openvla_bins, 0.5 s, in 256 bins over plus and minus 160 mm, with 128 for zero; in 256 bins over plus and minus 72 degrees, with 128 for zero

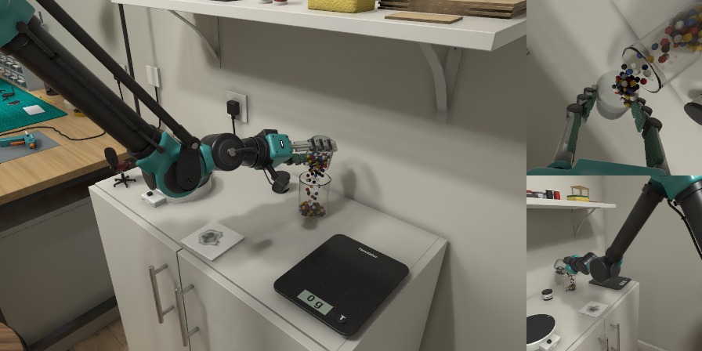R 129 -52 919, 83 -3 56, -52 34 78, 58. Camera 540, -1 -88 -48

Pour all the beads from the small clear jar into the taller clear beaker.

128 129 124 141 129 131 106
